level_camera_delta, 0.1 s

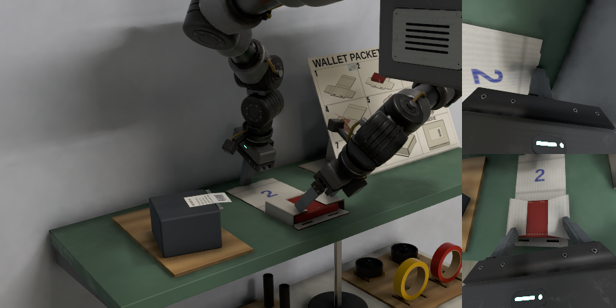R 150 464 1141, -47 72 50, 72 -1 69, 90. L 9 490 1333, -21 92 33, -50 -39 78, 0. Camera 505, -2 30 95, 100 5 0

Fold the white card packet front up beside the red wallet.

R500509502498500500501 L502498498499500499500
